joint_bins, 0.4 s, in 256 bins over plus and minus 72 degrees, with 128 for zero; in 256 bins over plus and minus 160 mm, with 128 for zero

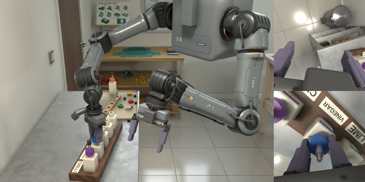R joints 68 25 -93 77 -73 -17 -47, 496 -142 987, 0 0 -100, 13 -99 0, 36. L joints 13 18 -24 118 41 -110 19, 490 220 1143, 33 1 -94, 50 -85 17, 94. Torso joints 637. Camera 967 874 1640, -52 -77 -36, -82 57 -1

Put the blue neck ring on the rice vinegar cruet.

127 128 129 128 128 128 209 71 128 128 128 128 128 128 128 255 129
